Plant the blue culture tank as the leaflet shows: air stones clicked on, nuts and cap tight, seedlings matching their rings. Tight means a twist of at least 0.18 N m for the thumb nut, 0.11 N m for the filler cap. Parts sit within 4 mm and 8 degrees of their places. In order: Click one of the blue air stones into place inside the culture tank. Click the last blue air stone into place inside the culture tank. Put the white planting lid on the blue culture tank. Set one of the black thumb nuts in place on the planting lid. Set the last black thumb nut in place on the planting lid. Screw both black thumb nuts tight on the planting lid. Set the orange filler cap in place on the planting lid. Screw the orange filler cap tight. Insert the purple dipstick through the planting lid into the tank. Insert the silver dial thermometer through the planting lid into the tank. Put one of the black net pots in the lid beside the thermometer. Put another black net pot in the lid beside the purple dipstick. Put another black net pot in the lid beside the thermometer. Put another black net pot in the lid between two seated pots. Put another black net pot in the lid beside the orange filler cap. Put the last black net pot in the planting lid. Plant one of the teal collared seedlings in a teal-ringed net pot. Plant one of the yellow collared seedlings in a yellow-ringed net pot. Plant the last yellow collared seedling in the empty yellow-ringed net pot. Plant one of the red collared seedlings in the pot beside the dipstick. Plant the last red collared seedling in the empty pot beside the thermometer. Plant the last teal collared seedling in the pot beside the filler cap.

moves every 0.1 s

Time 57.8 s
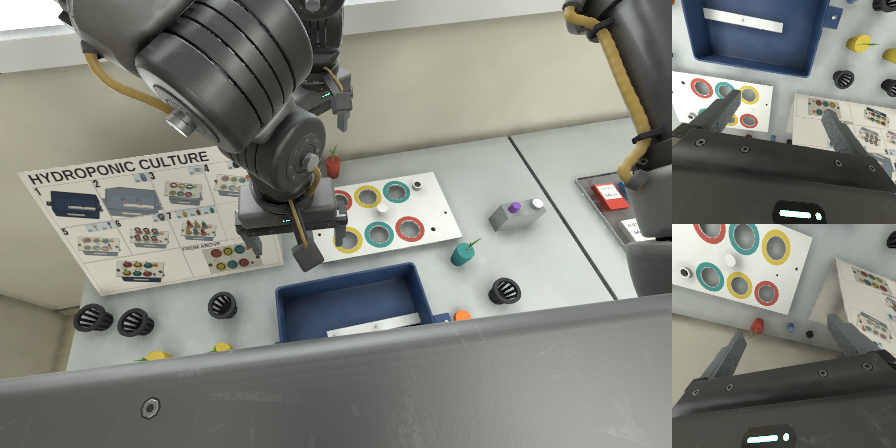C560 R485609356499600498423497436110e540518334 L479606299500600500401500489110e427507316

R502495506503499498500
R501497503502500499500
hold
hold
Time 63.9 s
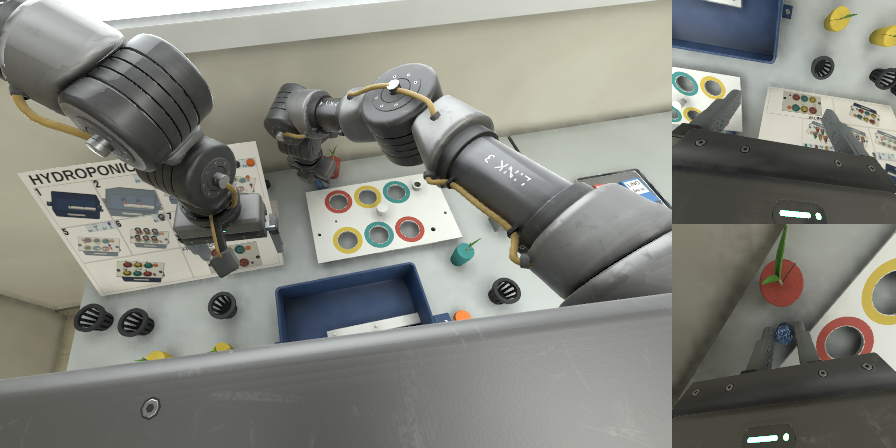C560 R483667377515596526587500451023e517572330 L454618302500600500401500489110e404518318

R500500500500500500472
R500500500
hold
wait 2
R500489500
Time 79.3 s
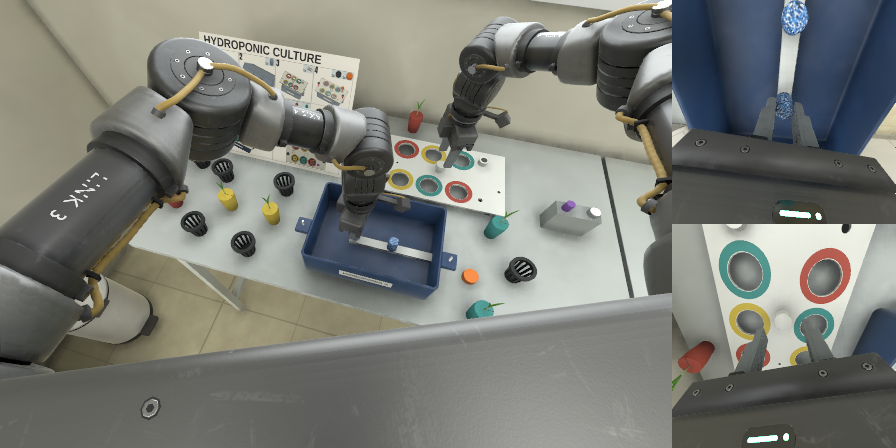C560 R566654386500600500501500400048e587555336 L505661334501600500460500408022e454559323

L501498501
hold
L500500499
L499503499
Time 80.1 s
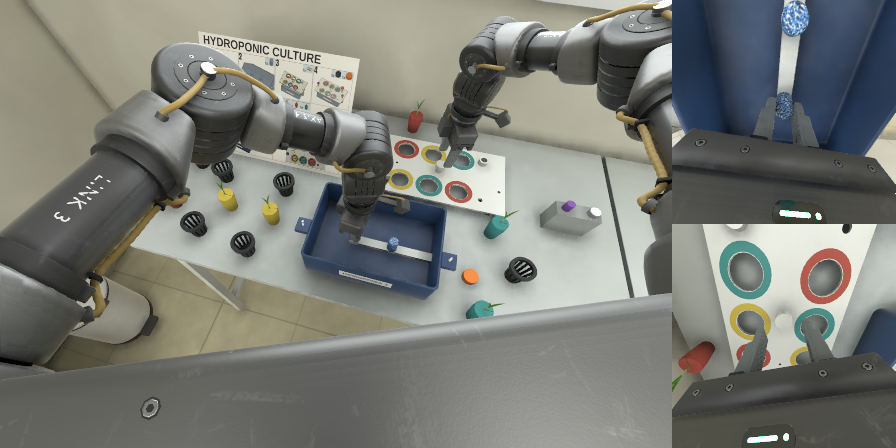C560 R566654386500600500501500400048e587554336 L505662333501600499460500408022e454561322

hold
hold
hold
L499504501
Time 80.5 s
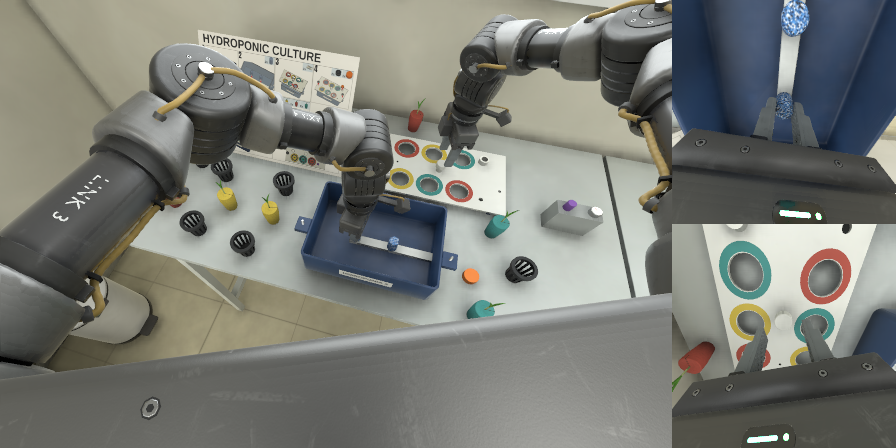C560 R566653386500600500501500400048e587553336 L506662333501600499460500408022e454561322

L499507501
L499508501
L499509501
hold
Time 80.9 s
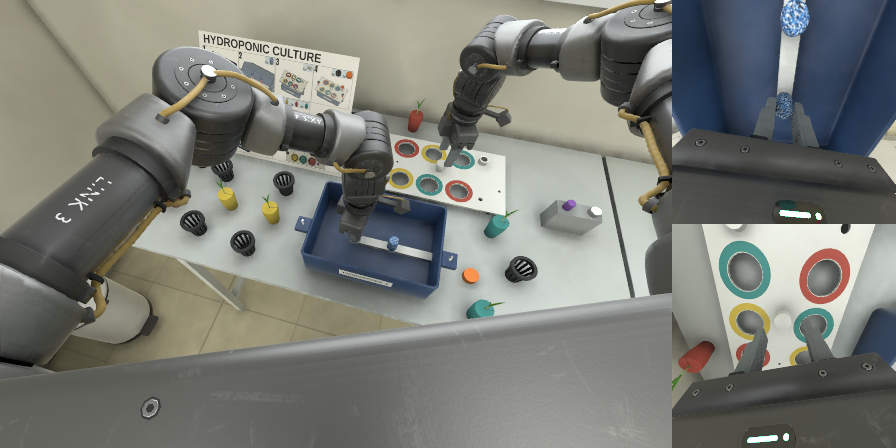C560 R566653386500600500501500400048e587553337 L506663334501600500460500408022e454562322

L499507502
L499502502
L499498502
L499497502
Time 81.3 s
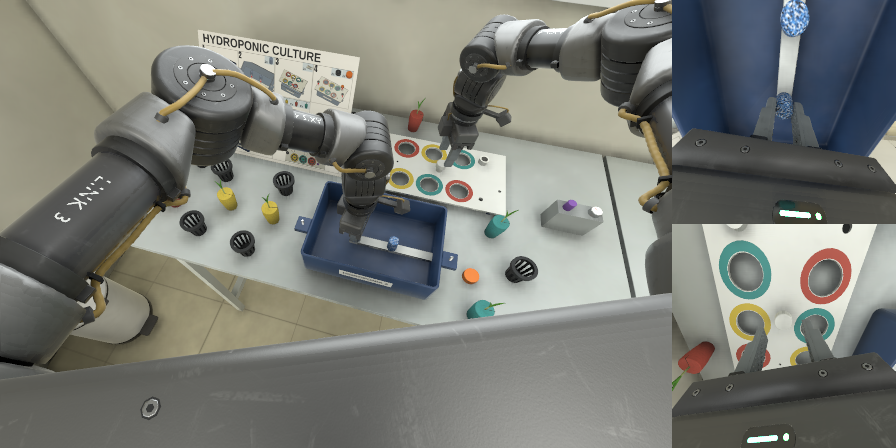C560 R566653386500600500501500400048e587553336 L506662333501600499460500408022e454561322

hold
hold
hold
hold
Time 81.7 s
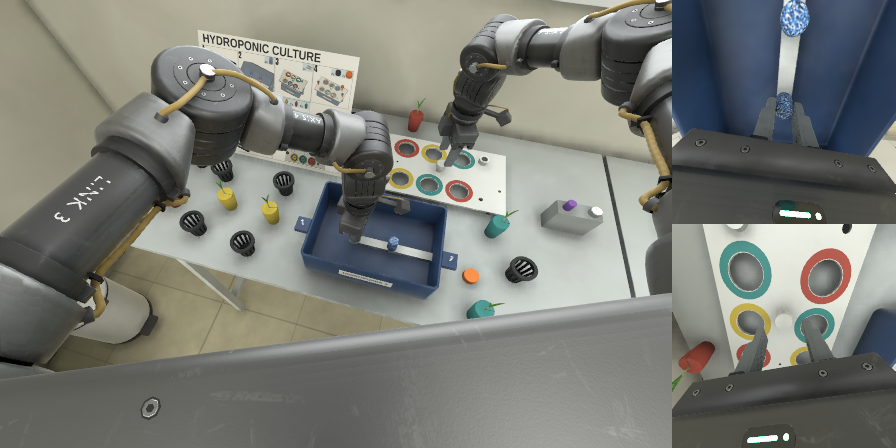C560 R566653386500600500501500400048e587553336 L506663333501600499460500408022e454561322

R499511501
R499521501500501500500
R499527500
R499525500
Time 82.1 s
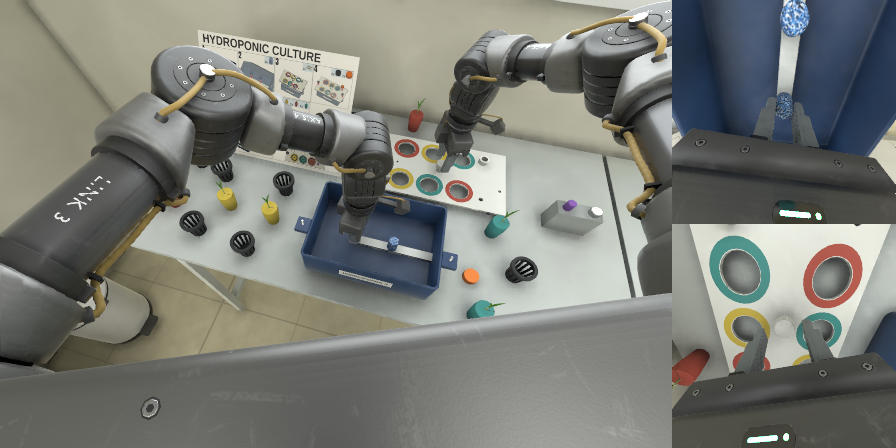C560 R566661386500600500500500400048e584558336 L506663333501600499460500408022e454561322

R499520500
R500514500500500500460
R500508500500500500460
R500504500500500500460
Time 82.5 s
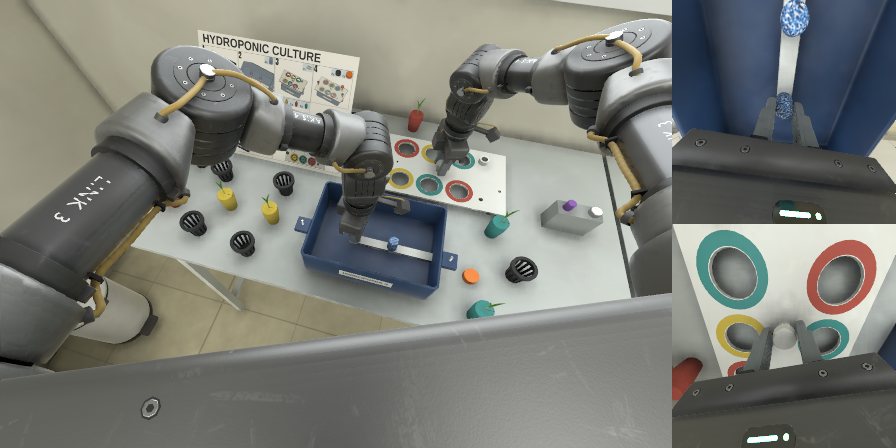C560 R566666386500600500500500400027e582563337 L506663333501600499460500408022e454561322

R499501499500500500468
hold
hold
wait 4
L499497502500500500516
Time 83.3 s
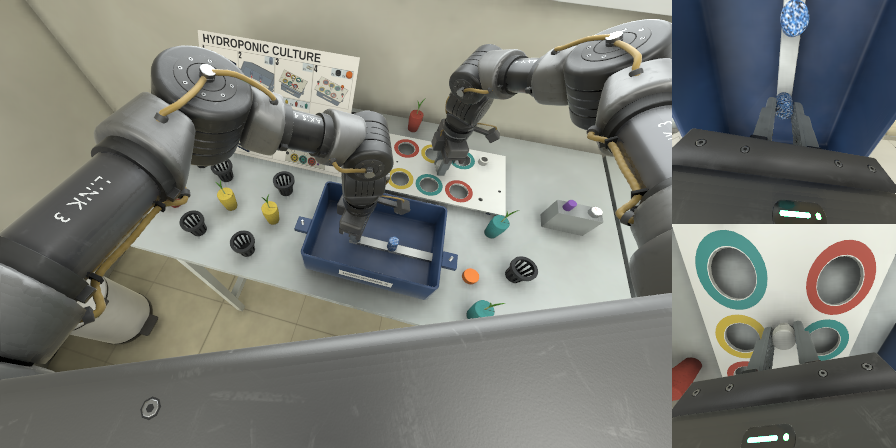C560 R566666386500600500500500400027e582563337 L506663333501600499460500408022e454561322

hold
hold
hold
R500499500 L500498499
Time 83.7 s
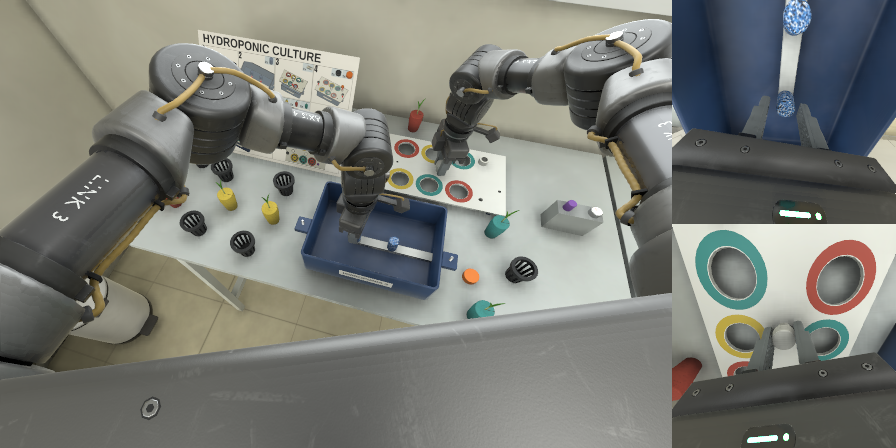C560 R566666386500600500500500400027e582563337 L505662334501600499460500408038e454561322

R500490500 L500489499
R500478500 L498478500
R498459500 L488468502
R496446496 L476462502
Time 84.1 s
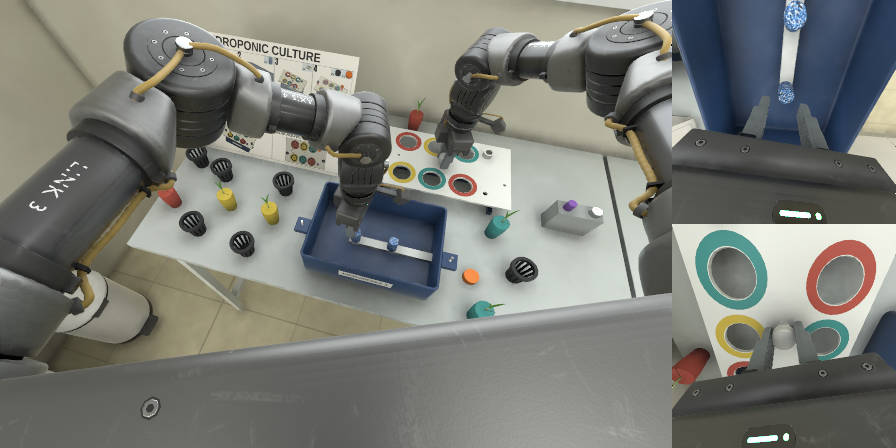C560 R566656385500600500500500400027e585557336 L502653334501600499460500408038e451555323

R493439493e516457496 L464462504
R489440488e514457494 L459465505
R483445481e512460493 L457468505
R477453474 L457469505500500501500
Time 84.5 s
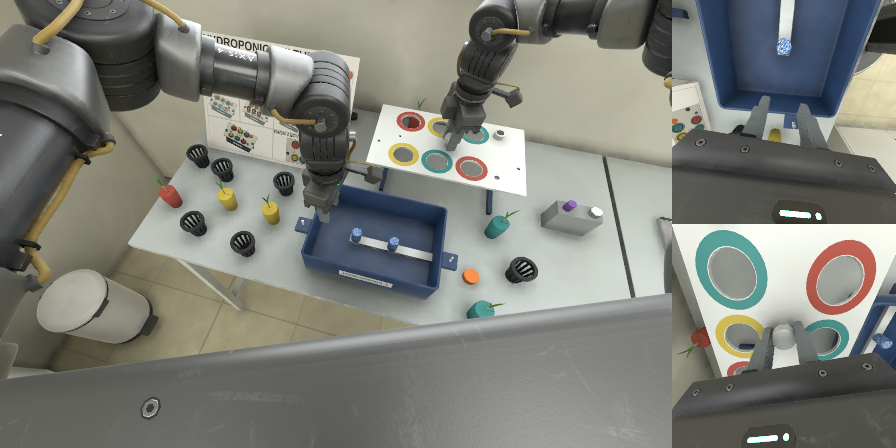C560 R561635380500600500500500400027e591542334 L487639336501600500460500408038e435544326

R471464466 L456469506
R466475460 L455470506
R462488456 L454471506
R460498456 L454472506
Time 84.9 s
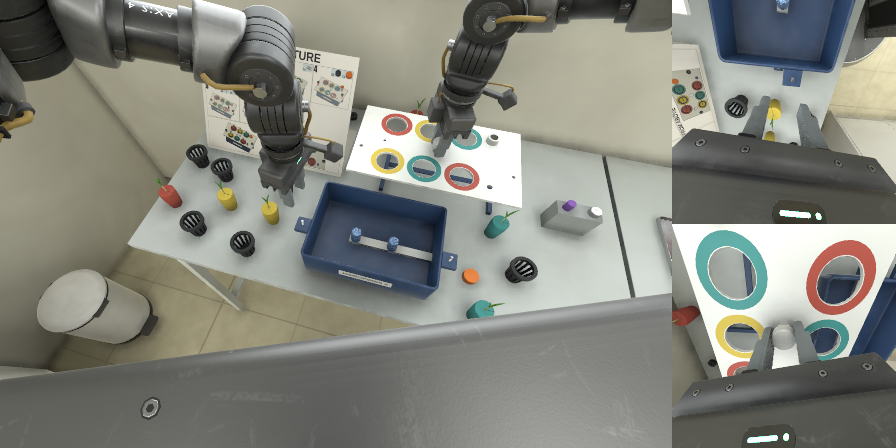C560 R548627366500600500500500400027e593535332 L470628339500600500460500408038e418534325

R459507455e486504506 L454472506
R461512455e481507508 L455474506
R461514455e479507509 L460479505
R462514455 L466486504
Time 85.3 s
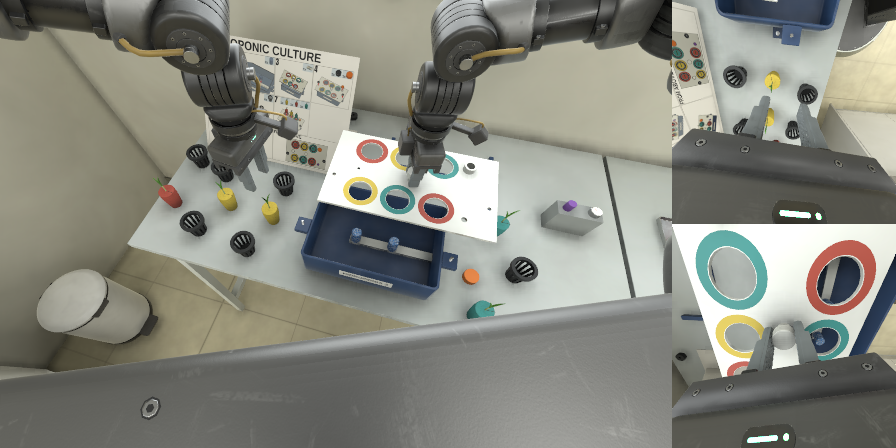C560 R532631348500600500500500400027e587537335 L453618341501600500460500408038e402526320

R462516456 L479493502
R463516458500499500500
R468517463
R475517470
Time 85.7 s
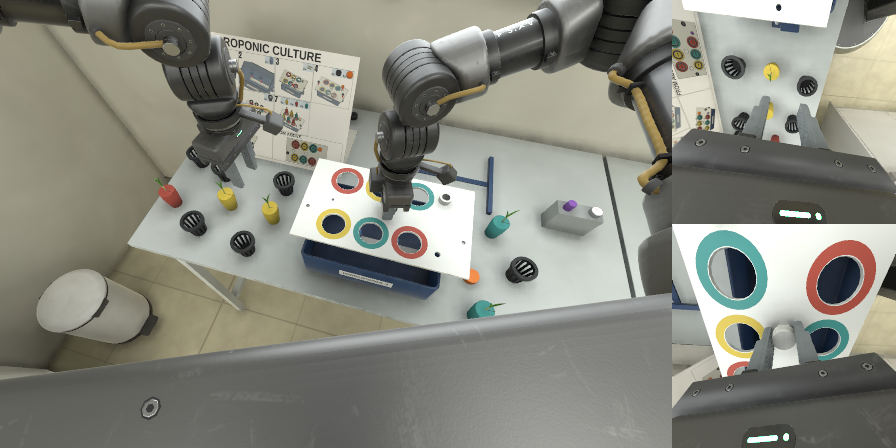C560 R519638333500600501500501400027e574543339 L450617342500600500460500408038e398525318

R486516483 L501500500
R494513493
R499508499
R501504500
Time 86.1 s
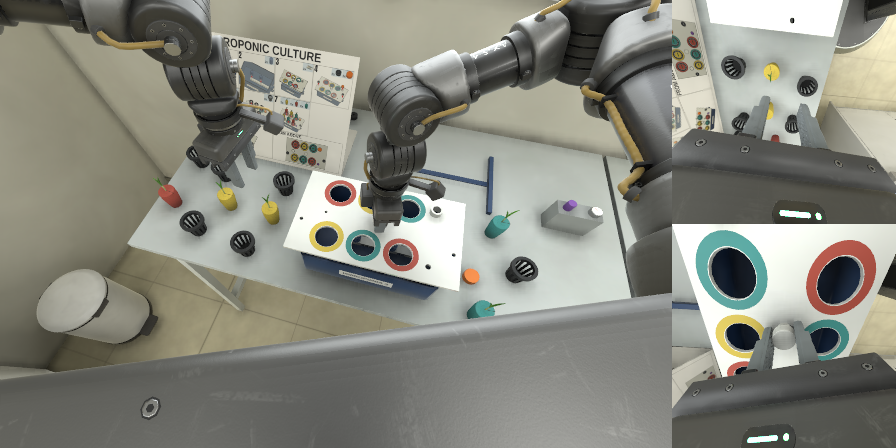C560 R516643330500600500501500400027e569548340 L450617342500600500460500408038e398525318

hold
hold
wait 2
R500499500
R500500500
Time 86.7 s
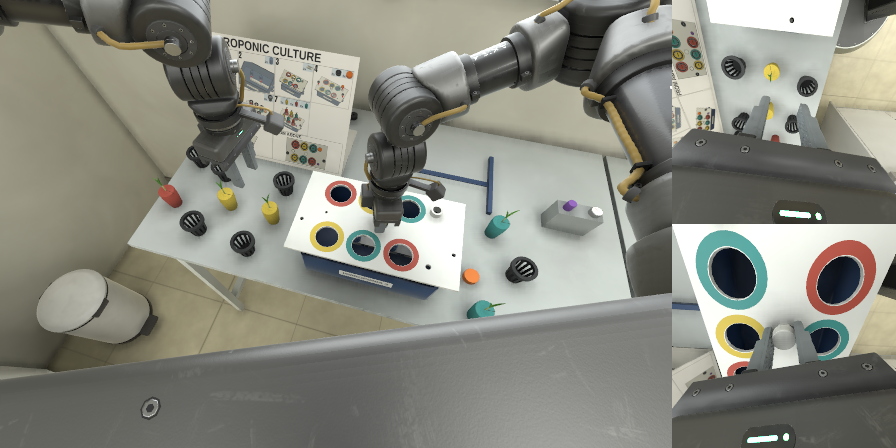C560 R516644330500600500501500400027e569548340 L450617342500600500460500408038e398525318

R500502500
R500503499
R500505499499501499500
R500505499
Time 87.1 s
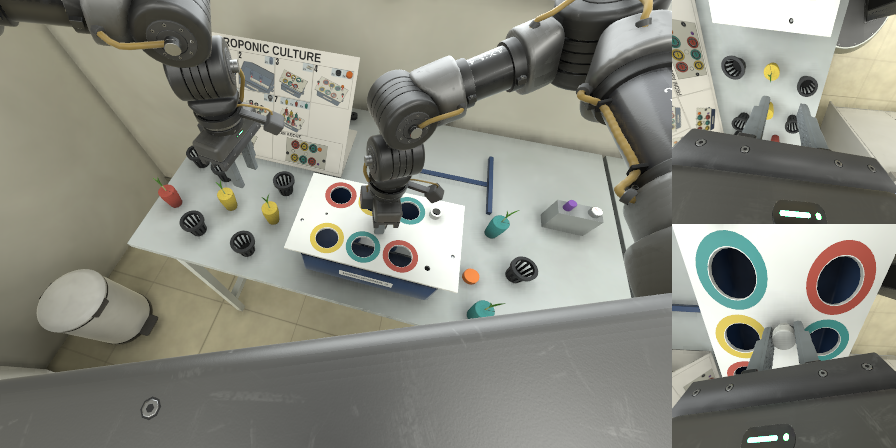C560 R516646330501600499500499400027e569550340 L450617342500600500460500408038e398525318

R500503500500500500500
hold
hold
hold
R500502499
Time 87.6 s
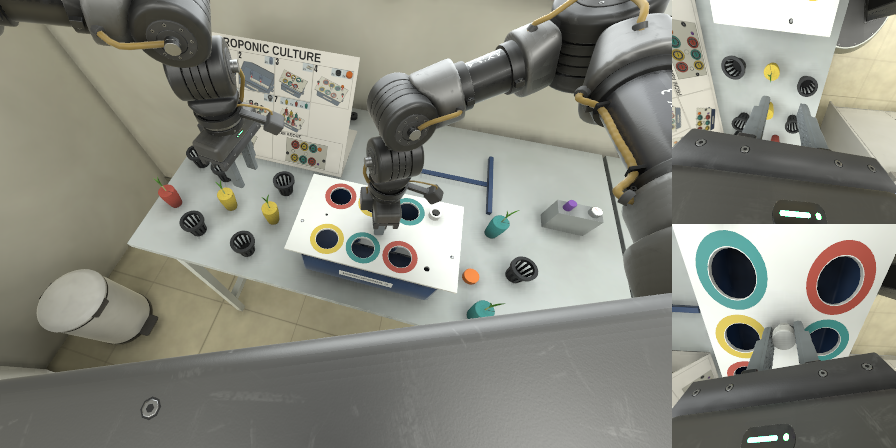C560 R516646330500600500500500400027e569551340 L450617342500600500460500408038e398525318

R500507499500500500517
Re500503500
R501503500
hold
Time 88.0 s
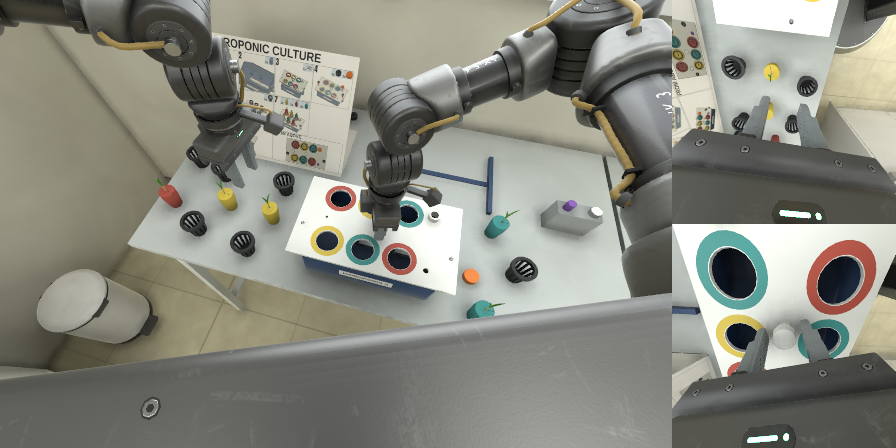C560 R516648330500600500500500400044e569552340 L450617342500600500460500408038e398525318

hold
hold
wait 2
R500485500
R500470500
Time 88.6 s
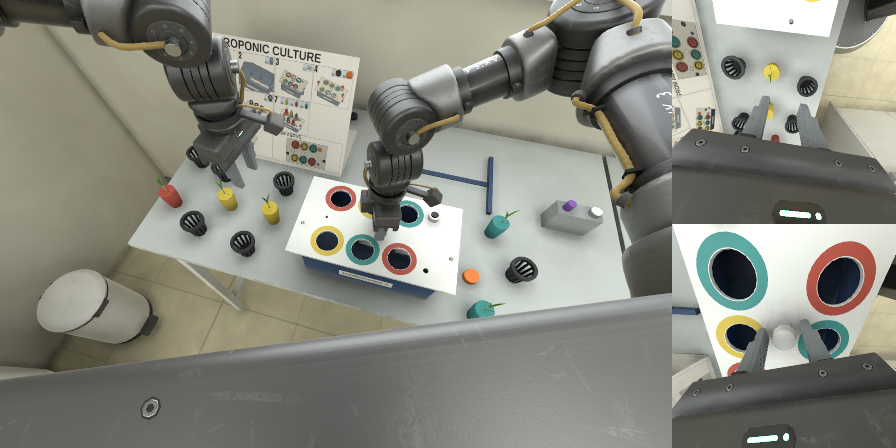C560 R516647330501600500500500400044e569551340 L450618342500600500460500408038e398525318

R503464500
R508468499e511472497
R513476500
R515484501
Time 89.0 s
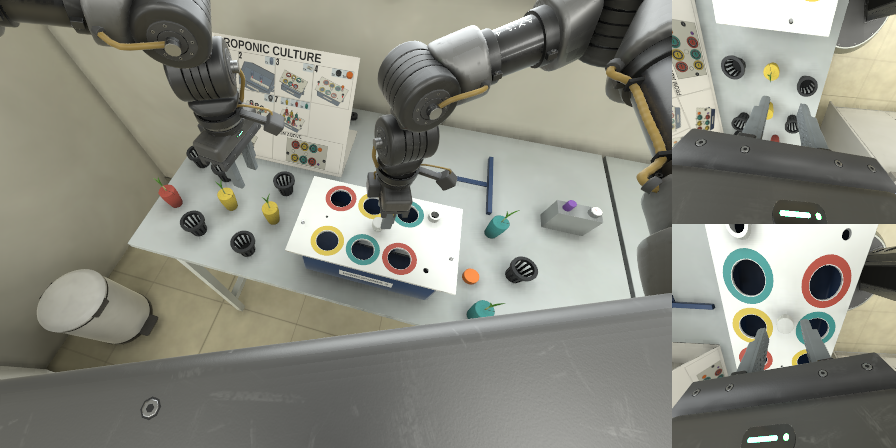C560 R519635330500600500500500400044e573541339 L450617342500600500460500408038e398525319

R510492500
hold
R500499500500500500500
R500500500
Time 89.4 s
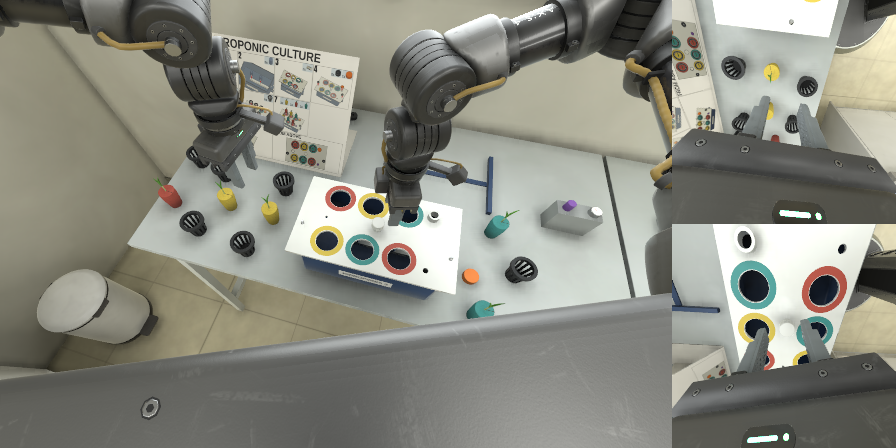C560 R521632330500600500500500400044e576539338 L450617342500600500460500408038e398525318

hold
B500500498
B501500490
B502500479
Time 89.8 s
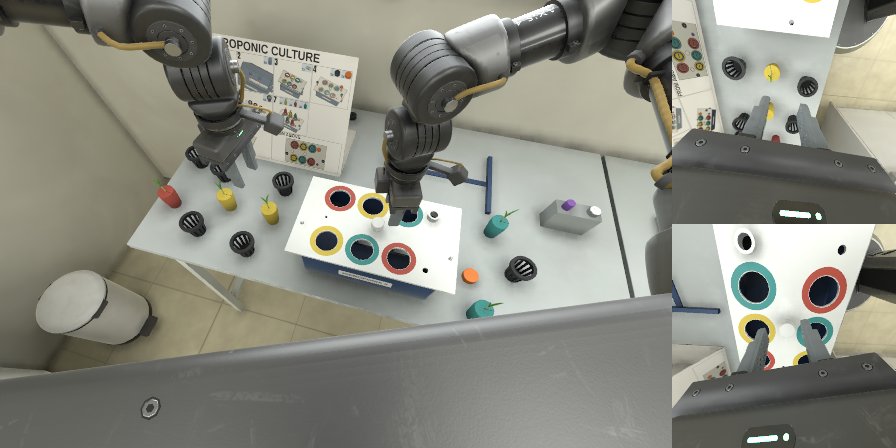C560 R522632330500600500500500400044e576539338 L450617342500600500460500408038e398525319

B503500468
L502500501 B504500458
R502500500 B505500448
L502500500 B506500441
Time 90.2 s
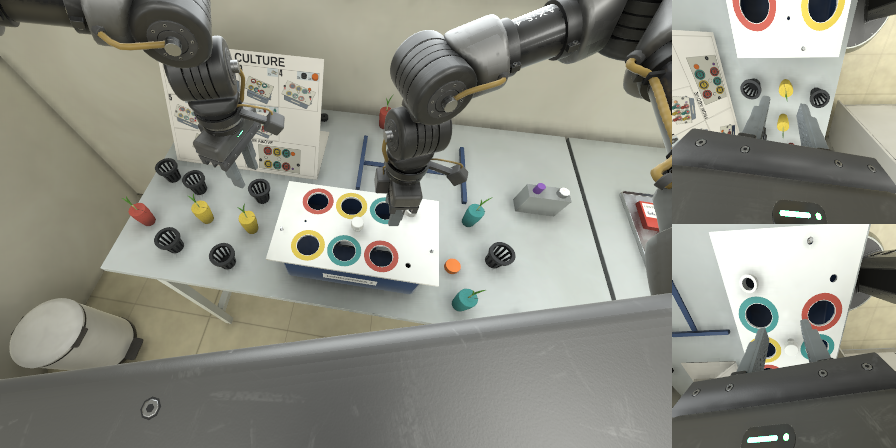C560 R522633330500600500500500400044e576539338 L450617342500600500460500408038e399525318

B507500434
B507500429
R501500499 L501500500 B508499422
R501500499 B508499419
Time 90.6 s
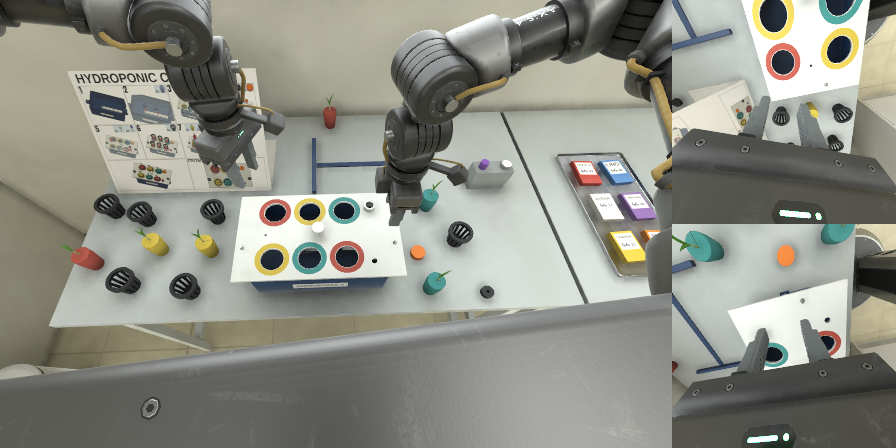C560 R522632330500600500500500400044e577539338 L450618342500600500460500408038e399525319

B508499420
B508499421
B508499423
B507499425
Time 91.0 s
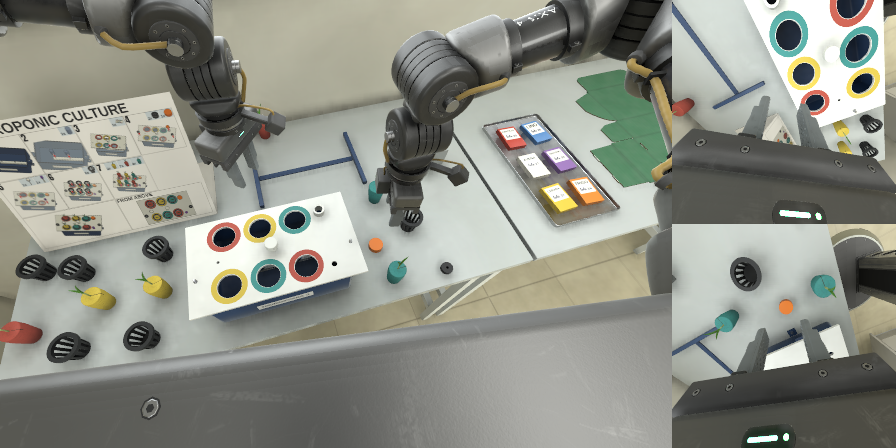C560 R522633330500600500500500400044e576539338 L450618342500600500460500408038e399525318

B507499429
B506499435
B506500444
B505500452
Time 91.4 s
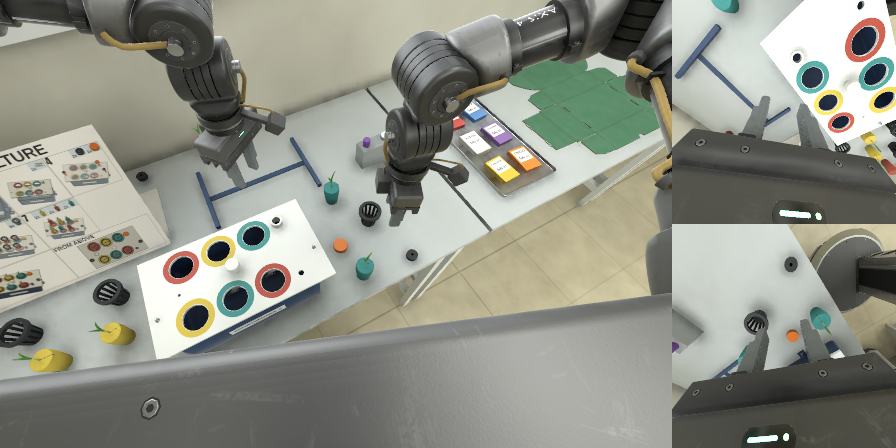C560 R522633330500600500500500400044e576539338 L450618342500600500460500408038e398525318

L498499499 B504500462
R498500500 B502500473
B502500483
R498499499 L498500499
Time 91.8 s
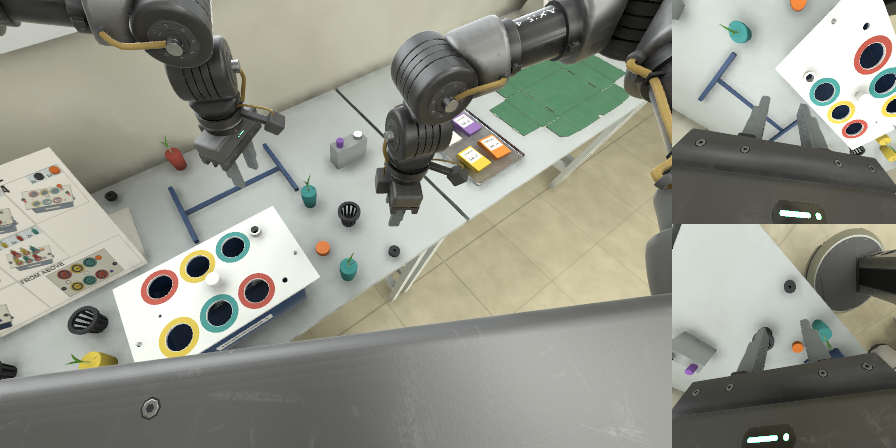C560 R522633330500600500500500400044e576539338 L450617342500600500460500408038e398525318

hold
hold
hold
hold
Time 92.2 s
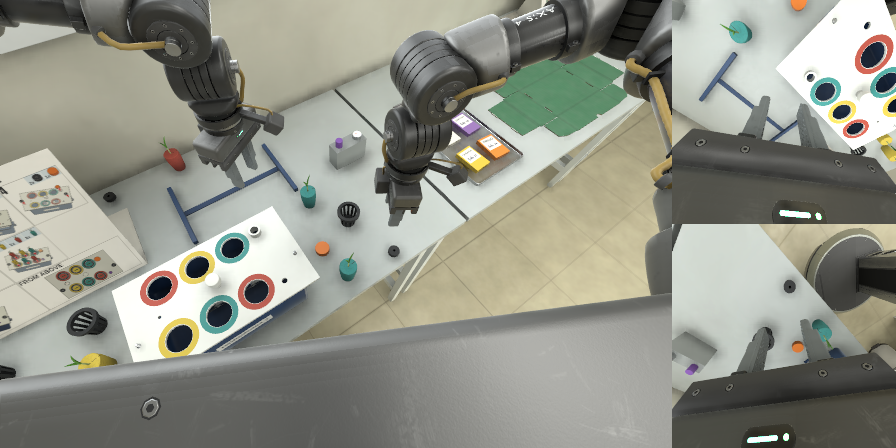C560 R522632330500600500500500400044e576539338 L450618342500600500460500408038e398525318

hold
hold
hold
hold
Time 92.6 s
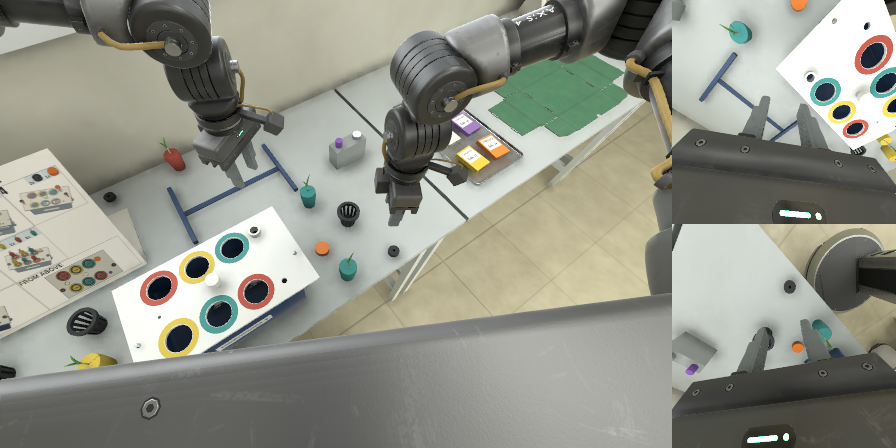C560 R522632330500600500500500400044e576539338 L450618342500600500460500408038e398525318

R500502500 L500502500
R500508500e500509500 L500508500e500509500
R500517500e500517500 L500517500e500517500
R500525500e500525500 L500525500e500524500
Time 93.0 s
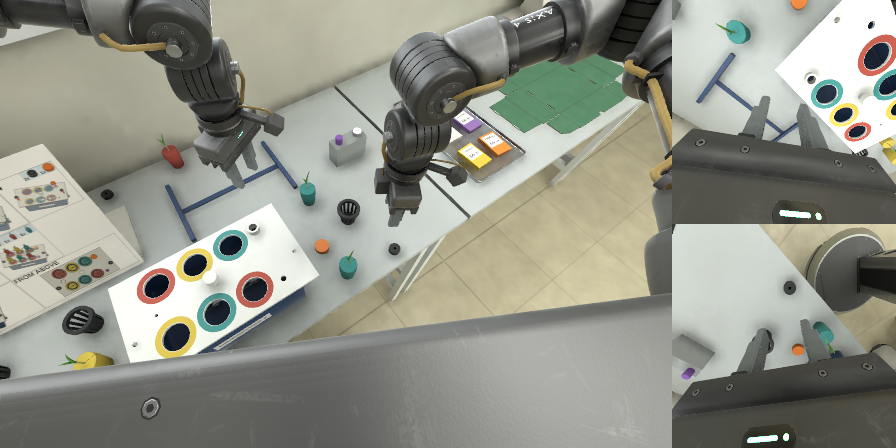C560 R522633330500600500500500400044e576538339 L450618342500600500460500408038e398525319

R500529500e499528501 L500529500e500527501
R500527500e500526501 L500527500e500526501
R500522500e500522500 L500523500e500523500
R500522500e500522500 L500522500e500523500
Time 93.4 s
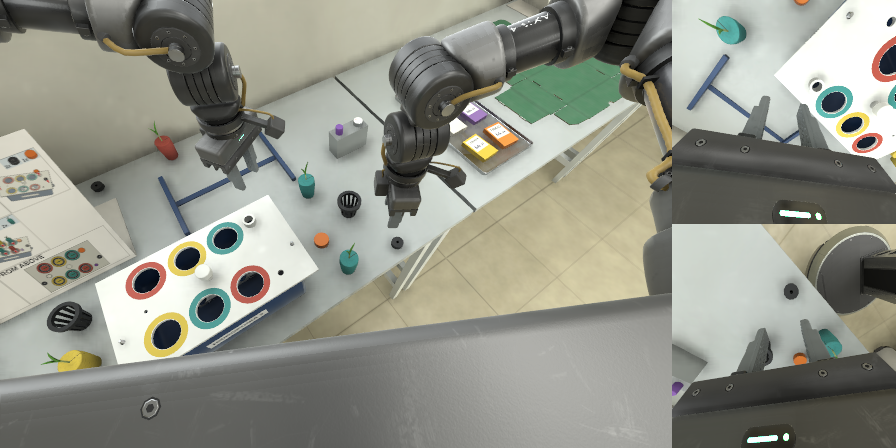C560 R522634330500600500500500400044e576539338 L450619342500600500460500408038e398525319

R500522499e500522500 L500522499e500522500
R500521500e500521500 L500520500e500521500
R500515500e501516499 L500515500e499516498
Le499509498
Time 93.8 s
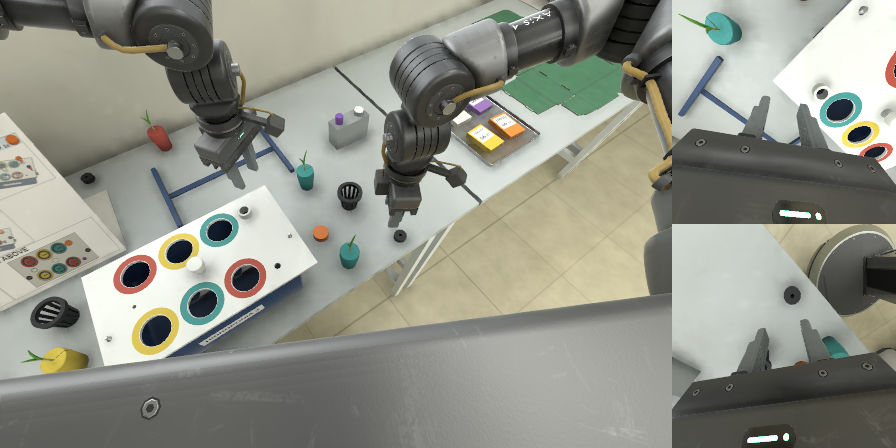C560 R522633330500600500500500400044e576539338 L450618342500600500460500408038e398525318

hold
hold
hold
hold
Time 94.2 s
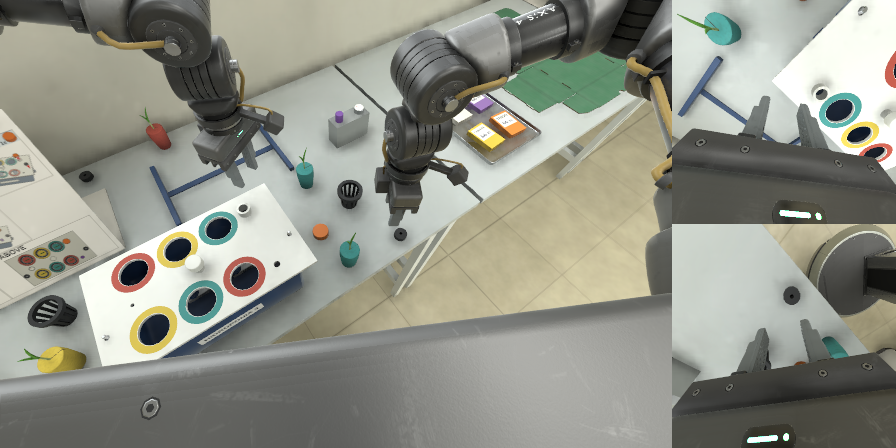C560 R522632330500600500500500400044e576539338 L450617342500600500460500408038e398525318

R501502499500498500500 L497500500
R508507495500490500500 L484497498
R515513490500482500500 L468492496
R517519488500476500500 L454488494
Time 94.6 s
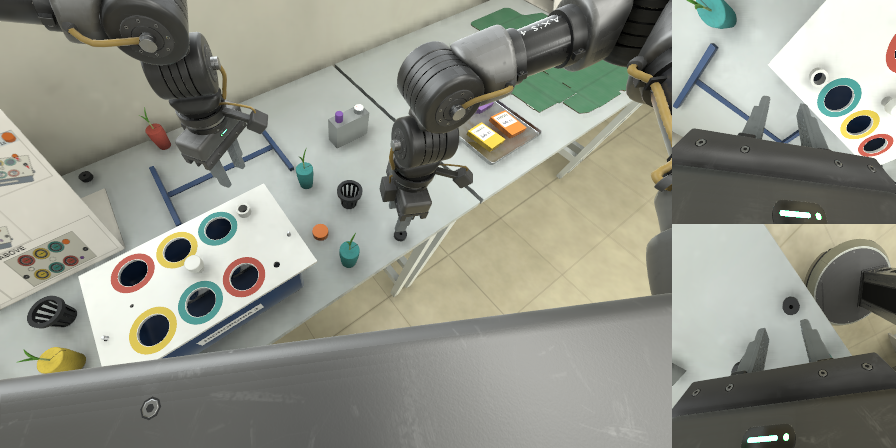C560 R525636328500600500516500401044e578541338 L442615341500600500460500408038e393524316

R515521489500476500500 L445487492
R509515493500484500500 L440488492
R503506497500493500500 L440489492
L447493493
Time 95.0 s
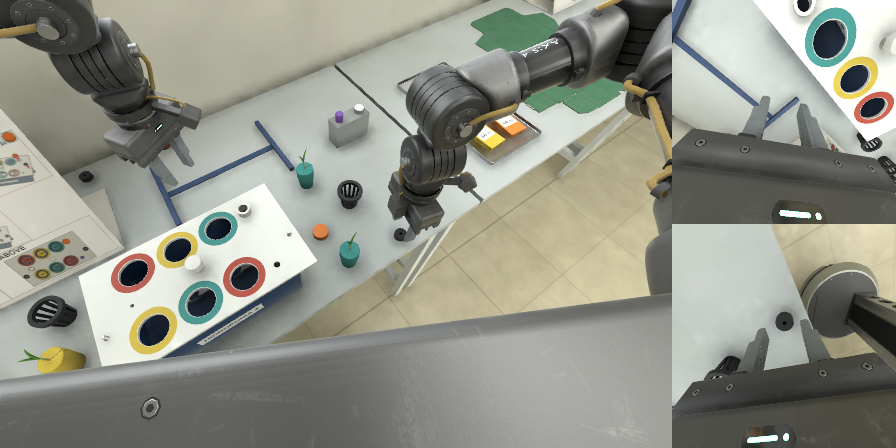C560 R528641325500600500535500406044e581546337 L419611339501600500460500408038e375522305

L457497494
R501500500 L474499497
L490500499
hold
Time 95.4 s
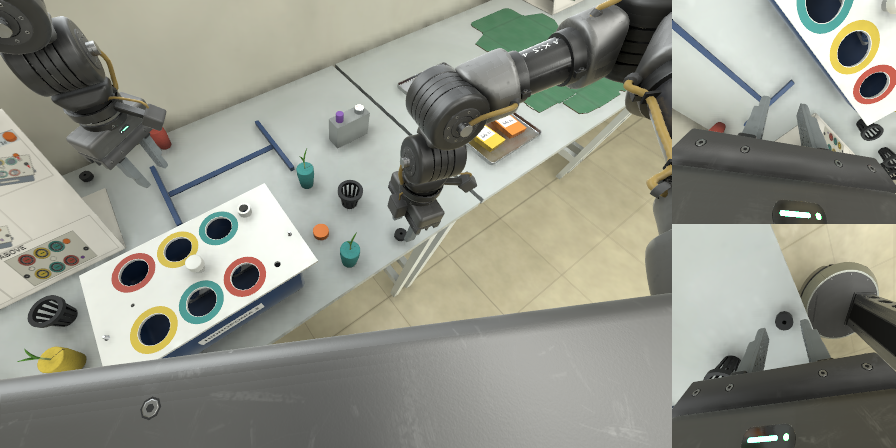C560 R529640325500600500534500406044e582545338 L410610338500600500460500408038e367522299

hold
hold
R499511499
R499521499
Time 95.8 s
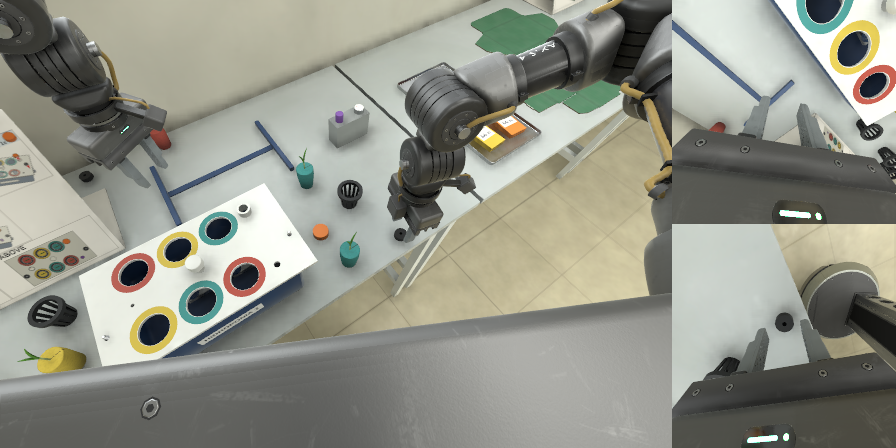C560 R528643325500600500534500406044e581546338 L410611338500600500460500408038e367522299

R500524499
R500518501500500501460
R500511500500500501460
R500505500500500500460
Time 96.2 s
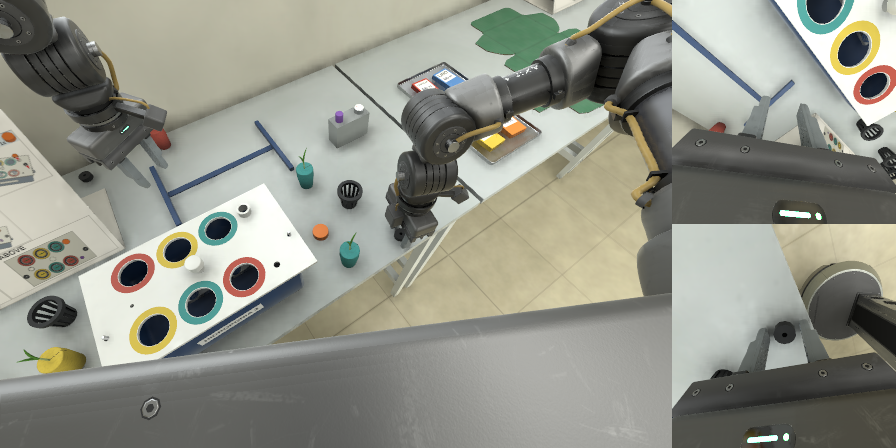C560 R528649325500600500534500406034e581553338 L410611337500600500460500408038e367522299

R500501499500500500460
R500500499500500500473
hold
R500500500
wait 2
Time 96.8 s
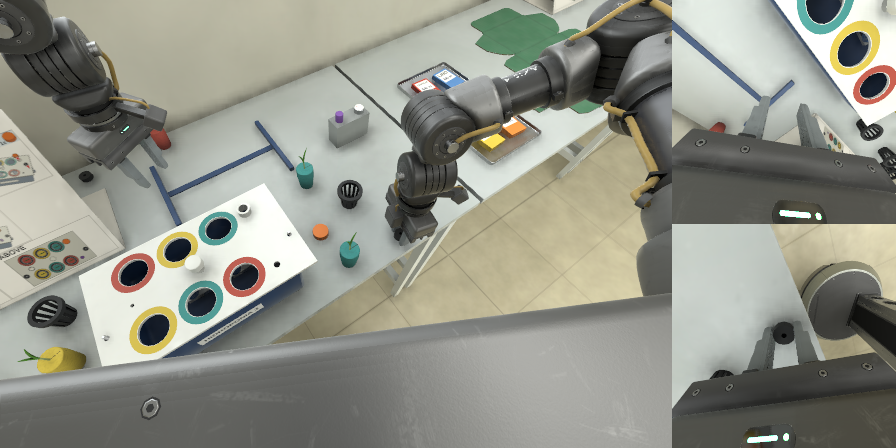C560 R528650325500600500534500406026e581553338 L410611338500600500460500408038e367522299

hold
R500489500 L496502509500482502507e510491505
R500478500500497500500 L491503518500464505500e516490510
R497464500500484500500 L488504524501454506500e519496514
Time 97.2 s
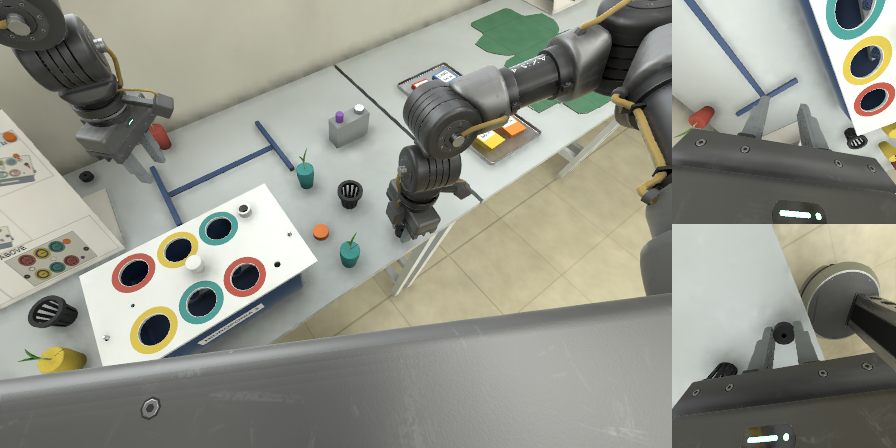C560 R528644325500600500537500407026e581550338 L408612342496600499489499401045e370520301

R493457499500469500500e491461499 L488505524502453506500
R483454497500459500500e483458500 L487505524503452506500e517504514
R475458495500457499500e476462500 L486505523504453506500e518501514
R467464494500457500500e467469501 L486505523505453507500e518502512
